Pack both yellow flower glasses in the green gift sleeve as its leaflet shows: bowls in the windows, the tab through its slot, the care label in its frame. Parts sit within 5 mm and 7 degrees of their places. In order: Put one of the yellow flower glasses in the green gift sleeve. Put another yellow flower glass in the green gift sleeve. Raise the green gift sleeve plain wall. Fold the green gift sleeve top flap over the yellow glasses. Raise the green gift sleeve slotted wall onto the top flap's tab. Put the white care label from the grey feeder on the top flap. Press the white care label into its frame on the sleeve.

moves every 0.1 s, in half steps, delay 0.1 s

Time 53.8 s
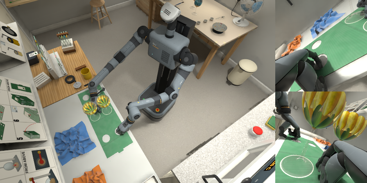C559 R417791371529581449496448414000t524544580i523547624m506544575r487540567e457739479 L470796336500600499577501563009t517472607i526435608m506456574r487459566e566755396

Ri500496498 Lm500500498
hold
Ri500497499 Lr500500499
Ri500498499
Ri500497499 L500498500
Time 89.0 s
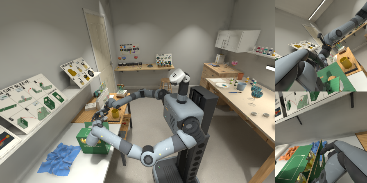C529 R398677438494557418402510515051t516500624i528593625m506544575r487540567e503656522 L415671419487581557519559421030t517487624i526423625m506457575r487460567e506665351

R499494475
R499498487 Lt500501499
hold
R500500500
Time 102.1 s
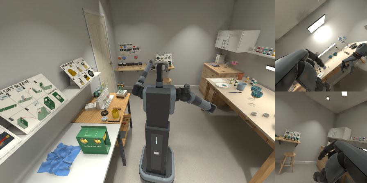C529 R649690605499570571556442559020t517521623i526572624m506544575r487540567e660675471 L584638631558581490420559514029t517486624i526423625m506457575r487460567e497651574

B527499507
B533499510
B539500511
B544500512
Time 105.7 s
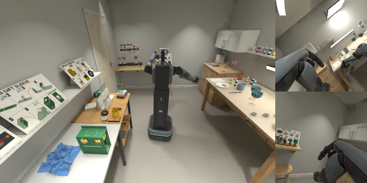C529 R682691772497570571555442560020t517521623i526572624m506544575r487540567e697675638 L617638796558581491420559512029t517486624i526423625m506457575r487460567e531651736

B507501531
L498500499 B508501536
B509501540
L496500501 B510501544
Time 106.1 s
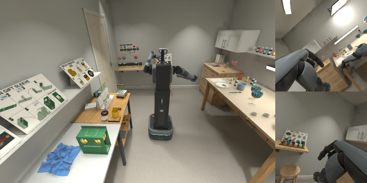C529 R667691787489570570548442566020t517521623i526572624m506544575r487540567e695675657 L599638803559581498419559503029t517486624i526423625m506457575r487460567e519651734

B511501548
B512501552
R498500499 B513501556
B514501560
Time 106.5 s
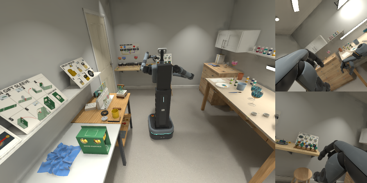C529 R643691804479570568537442572020t517521623i526572624m506544575r487540567e691675681 L573638809558581507420559491029t517486624i526423625m506457575r487460567e504651729

B515501564
B515501567
L498500499 B516501569
R498498499 B517502573
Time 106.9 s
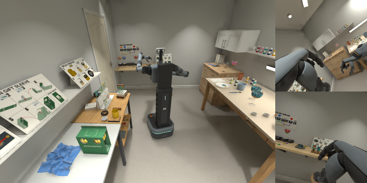C529 R613691819468571563524442578020t517521623i526572624m506544575r487540567e683675702 L544638812556581516422559477029t517486624i526423625m506457575r487460567e491651722

L498500499 B517502575
B517502577
B518502579
L499498498500498500500 B519502582
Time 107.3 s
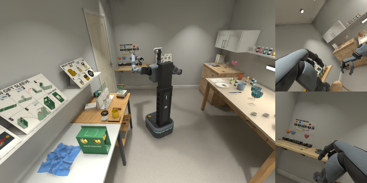C529 R565691831452571553503442581020t517521623i526572624m506544575r487540567e659675740 L499639807550581530431559458029t517486624i526423625m506457575r487460567e470651703

B519502583
B519502584
B519502585
B519502586
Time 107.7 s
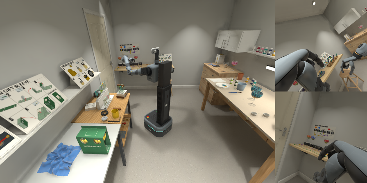C529 R522691831442571541485442580020t517521623i526572624m506544575r487540567e637675760 L463638793542581541442559443029t517486624i526423625m506457575r487460567e459651688

B520503586
B520503586
B519503584
B519503583
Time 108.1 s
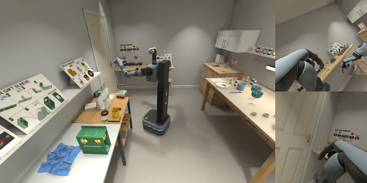C529 R472691818433571524465442573020t517521623i526572624m506544575r487540567e602675781 L425638766530581551459559430029t517486624i526423625m506457575r487460567e449651664

B519503584
B518503581
B518503579
B518503578
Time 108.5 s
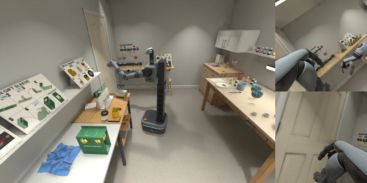C529 R428691794429571506447442562020t517521623i526572624m506544575r487540567e564675791 L397638731516581557479559422029t517486624i526423625m506457575r487460567e446651639

B517503575
B516503572
L504498501 B516503570
B516503568
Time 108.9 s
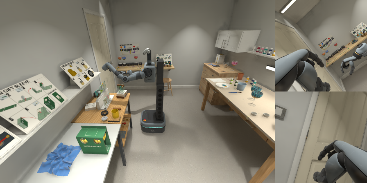C529 R395691762430571489434442547020t517521623i526572624m506544575r487540567e527675792 L379638694502581559498559419029t517486624i526423625m506457575r487460567e449651616

B515503564
B514502561
B513502558
B512502556
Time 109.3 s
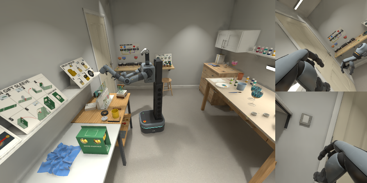C529 R373691729434571475426442533020t517521623i526572624m506544575r487540567e496675785 L371639659490581558515559420029t517486624i526423625m506457575r487460567e456651597

B511502553
R502500501 L500500500 B511502549
B510502545
B509502541
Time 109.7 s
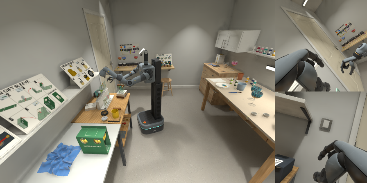C529 R360691697439571463421442519020t517521623i526572624m506544575r487540567e469675773 L371638628479581555529559424029t517486624i526423625m506457575r487460567e466651581

R501498502 L501498502 B508502536
R501498502 L501498502500502500500 B507502532
B506502527
B505502523
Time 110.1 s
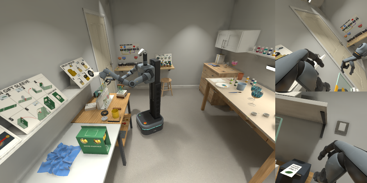C529 R355691678443571457419442510020t517521623i526572624m506544575r487540567e456675765 L373638610474581553536559427029t517486624i526423625m506457575r487460567e471651574

L501500502 B504502518
R501500504 L501500504 B503502513
B501502509
L499498502
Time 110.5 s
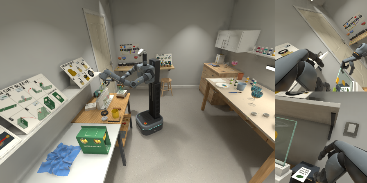C529 R353691670445571455419442507020t517521623i526572624m506544575r487540567e452675762 L374639603472581552539559429029t517486624i526423625m506457575r487460567e474651571

hold
hold
hold
hold
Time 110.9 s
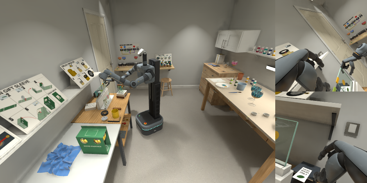C529 R353691669446570454419442507020t517521623i526572624m506544575r487540567e452675762 L375638603472581551539559429029t517486624i526423625m506457575r487460567e474651571

hold
hold
R497512495 B500500500
R493528490
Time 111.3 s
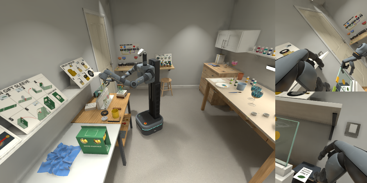C529 R353691668446570454419442506020t517521623i526572624m506544575r487540567e451676761 L375638602472581551540559429029t517486624i526423625m506457575r487460567e474651571

R489540487
R486546484
R484550483
R486548482499500502500e500530471
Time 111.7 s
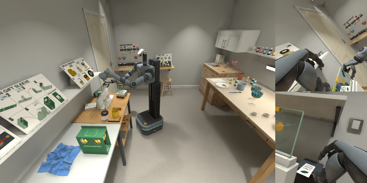C529 R351700665446570454419442506020t517521623i526572624m506544575r487540567e452683755 L375638602472581551540559429029t517486624i526423625m506457575r487460567e475651571

R486542482
R484534481
R481524480
R478512481
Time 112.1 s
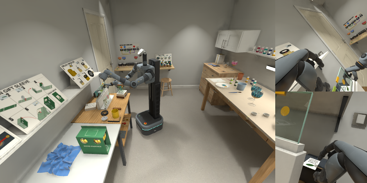C529 R347708661445570454419441506020t517521623i526572624m506544575r487540567e451688749 L375638602472581551540559429029t517486624i526423625m506457575r487460567e474651571

R480504482
R483502485
R490500491
hold
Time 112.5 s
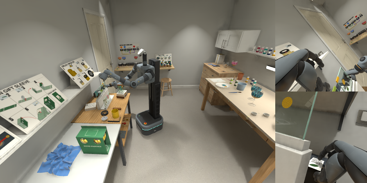C529 R343710658445570454419441506020t517521623i526572624m506544575r487540567e448689745 L375638602472581551540559429029t517486624i526423625m506457575r487460567e474651571

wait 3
Rt500502500i500499500
Rt500504500i500497500
Rt500504500
Rt500504500i500497500
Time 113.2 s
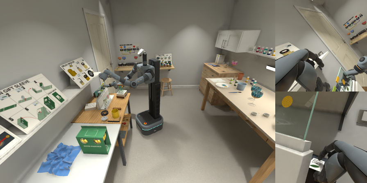C529 R343710657445570454419441507017t517524623i526570624m506544575r487540567e448689745 L375638602472581551540559429029t517486624i526423625m506457575r487460567e474651571

Rt500503500i500497500
Rt500503500i500497500
Rt500503500i500497500
Rt500503500i500497500
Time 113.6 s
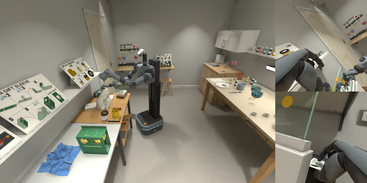C529 R343710657445570454419441507012t517527623i525567624m506544575r487540567e448689745 L375638602472581551540559429029t517486624i526423625m506457575r487460567e474651571

Rt500503500i500497500
Rt500503500i500497500
Rt500503500i500497500
Rt500503500i500496500
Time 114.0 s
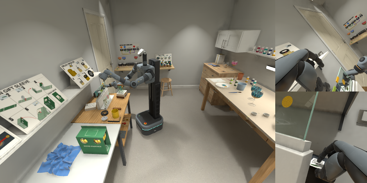C529 R343710657445570454419441507006t517531623i525563625m506544575r487540567e448689745 L375638602472581551540559429029t517486624i526423625m506457575r487460567e474651571

Rt500504500
Ri500496500
Rt500504500i500496500
Rt500504500i500496500
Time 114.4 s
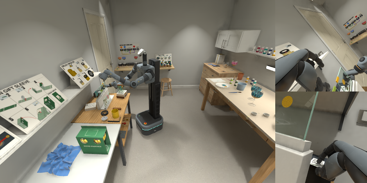C529 R343710657445570454419441507000t517535623i525559625m506544575r487540567e448689745 L375638602472581551540559429029t517486624i526423625m506457575r487460567e474651571

Rt500504500i500496500
Rt500504500i500496500
Rt500504500i500496500
Rt500502499i500498499
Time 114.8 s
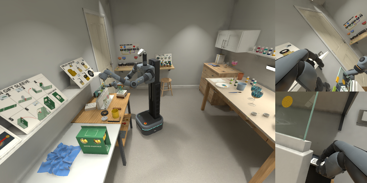C529 R343710657445570454419441507000t517539624i524554625m506544575r487540567e448689745 L375638602472581551540559429029t517486624i526423625m506457575r487460567e474651571

Rt500506498i499494497m500500498r500500498
Rm500500497r500500497
Rt500504498i499495498m500500497r500500497
Rm500500497r500500497
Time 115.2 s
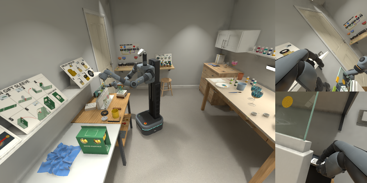C529 R343710657445570454420441506000t517541623i524553624m506544573r487540564e448689745 L375638602472581551540559429029t517486624i526423625m506457575r487460567e474651571

Rt501504499i500494498m500500497r500500497
Rt501505499m500500497r500500497
Rm500500497r500500497
Rm500500497
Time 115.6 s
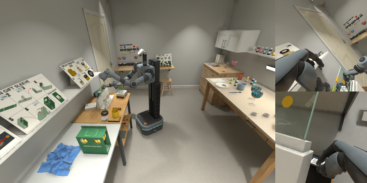C529 R343710657445570454420441507000t517541623i524553624m506544569r487540561e448689745 L375638602472581551540559429029t517486624i526423625m506457575r487460567e474651571

Rt501503499i500495498m500500497r500501498
R499494502
R499482504r500501499
R499472504t501504498
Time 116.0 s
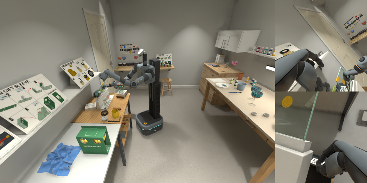C529 R342709657445570454419441506000t517541623i524553624m506544566r487541558e447688745 L375638602472581551540559429029t517486624i526423625m506457575r487460567e474651571

R499468504t500504499
R501464504e487476517
R505460505
R509454507
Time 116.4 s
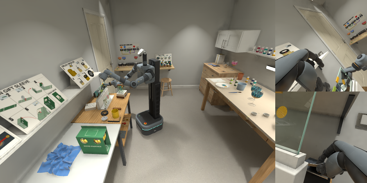C529 R342702659445570454420441507000t517541623i524553624m506544565r487542558e445684749 L375638602472581551539559429029t517486624i526423625m506457575r487460567e474651571

R514450510
R519446514
R526446520e502462538
R532446526
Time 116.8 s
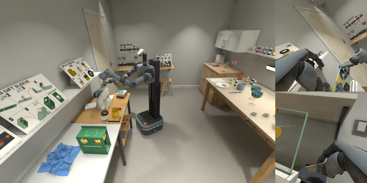C529 R345692661445570454419441507000t516541623i524553624m506544565r487542558e445680753 L375638602472581551540559429029t517486624i526423625m506457575r487460567e474651571

R539446532
R536454529t502504498
R528468520t502506498i500494498
R516482511t502507497i499492497m500501499r500501499
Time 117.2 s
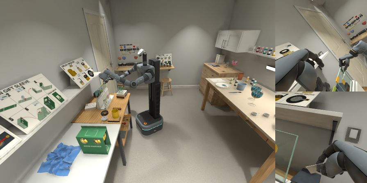C529 R353681667445570454419441507000t517541623i524553624m506544565r487542558e448672762 L375638602472581551539559429029t517486624i526423625m506457575r487460567e474651571

Rt501503499i499496499
R500498500
Rm500500501r500500501
Rt502504499
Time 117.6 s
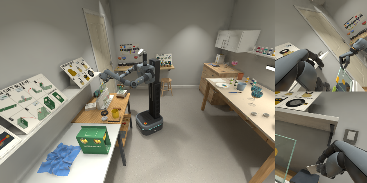C529 R355679668445570454419441506000t517541623i524552624m506545565r486543557e449670764 L375638602472581551540559429029t517486624i526423625m506457575r487460567e474651571

hold
R500496500 L500498500
R505484505499498504500e506490510 L502492499499498502500
R513468512496498507500e512486516 L507482498499496504500
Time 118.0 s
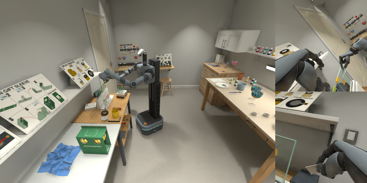C529 R355678668445570454420441506000t517541623i524552624m506545566r487543558e449670764 L375638602471581551540559429029t517486624i526423625m506457575r487460567e474651571

R524446519492500512500e521486520 L511468497498494508500
R529426523491500516500 L516458496497492512500
R532416526491500518500t501505498 L519452493497490512500
R535410524491500518500t502506498i500494498m500500499 L519454491499490510500
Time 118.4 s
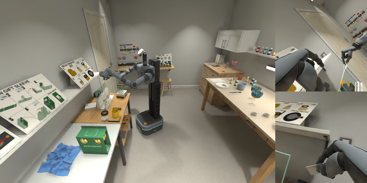C529 R361663673438560450427433510000t517541623i524552624m506545566r487543558e455666770 L377630601463580547540560431029t517486624i526423625m506457575r487460567e477652568

R535408508490500514500t502508498i500493497r500500499e515484514 L520480489501488502500
R531412486488500505500t502509497i499492496e488474505 L517512490504488493500
R524424453488500492500t502508498i500494497m500500499e449462488 L511542491507490483500
R517444424487500480500t502504499i500497499e418452467 L507558491508492479500
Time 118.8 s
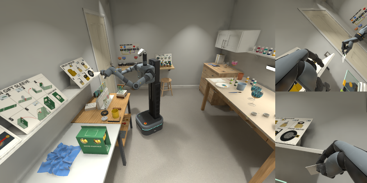C529 R367646672435553445430430515000t517542623i524552624m506545565r486543557e456663772 L381629599461580546546560435029t517486624i526423625m506457575r487460567e480655565

R507466407489498472500i500496499e405462447 L504564493510494478500
R503480401493498467500t502505498i500494497 L504564495510496478500
R501486399493498465500t501506498i499492497 L504564495508496477500
R501488399493498465500t502508497i499491496r500500499 L505562495508496477500
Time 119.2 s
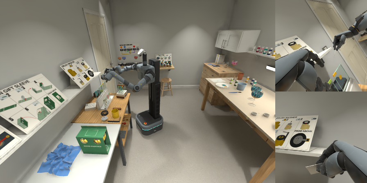C529 R369639652448561441417448519000t517542623i524552624m506545564r486542557e437656761 L382643598472582550558556441029t517486624i526423625m506457575r487460567e484662565

R502490397493496465500t502509497i499490496 L505562495508494477500
R504490397495496465500t502510496i499489495 L506560493508494479500
R503490401495496465500e450486395 L504554495507496481500
R501490413494498469500t503510496m500500499 L503544497504498485500
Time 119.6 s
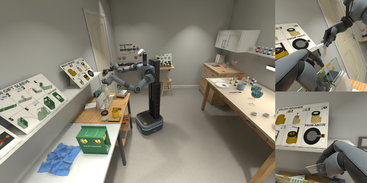C529 R370637630466570437406472519000t516542623i524551624m506545564r486542556e421657737 L383656597483582554569549447029t517486624i526423625m506457575r487460567e486667565

R501492436496500478500 L502530499503498490500
R501494461496500486500 L502518499502498494500
R501496482498500493500 L502508501501498496500
Rt503506498i500494497
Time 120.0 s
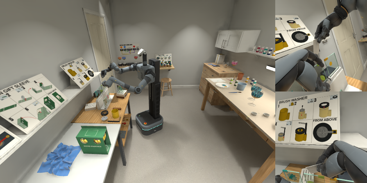C529 R370636617478572435403487519000t516542622i524551624m506545563r486542556e415654721 L384662596488582556573545449029t517486624i526423625m506457575r487460567e487669565

Rt503503499i500497499m500500501
Rr500500501
Rt502503499m500500502
Rr500500502
